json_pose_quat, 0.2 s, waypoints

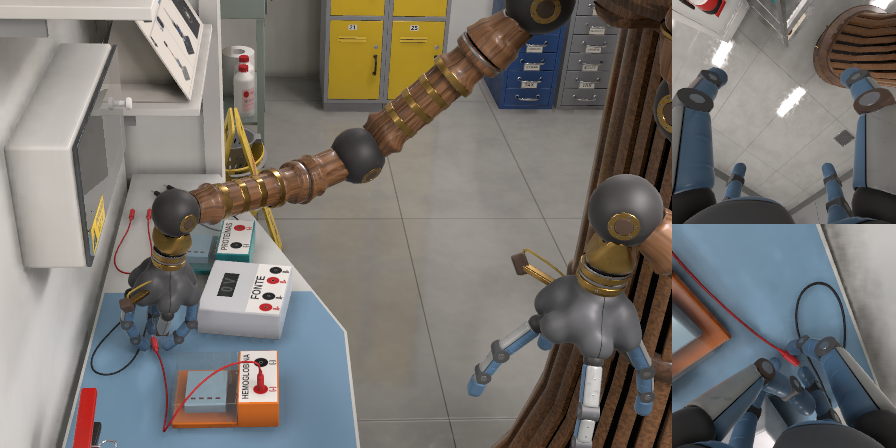R 825 -156 26, 17 -4 -98, -1 -100 4, 0, tips 0 35 121, 20 0 179, 0 45 179, -20 0 179. L 372 455 317, 9 -5 -99, -31 -95 2, 195, tips 0 110 179, 110 0 179, 0 -110 179, -110 0 179. Base. Camera 948 1250 1127, -27 -81 -52, -96 29 3
{"right": {"position": [0.825, -0.156, 0.026], "rotation": [0.022, 0.996, -0.004, 0.088], "gripper": 0.000, "thumb": [0.000, 0.035, 0.121], "index": [0.020, 0.000, 0.179], "middle": [0.000, 0.045, 0.179], "ring": [-0.020, 0.000, 0.179]}, "left": {"position": [0.372, 0.455, 0.317], "rotation": [0.020, 0.986, -0.157, 0.047], "gripper": 0.195, "thumb": [0.000, 0.110, 0.179], "index": [0.110, 0.000, 0.179], "middle": [0.000, -0.110, 0.179], "ring": [-0.110, 0.000, 0.179]}, "base": [0.000, 0.000, 0.000]}

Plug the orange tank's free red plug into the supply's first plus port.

{"right": {"position": [0.825, -0.156, 0.022], "rotation": [0.021, 0.996, -0.004, 0.089], "thumb": [0.000, 0.035, 0.122], "index": [0.020, 0.001, 0.179], "middle": [0.000, 0.044, 0.179], "ring": [-0.020, 0.001, 0.178]}}
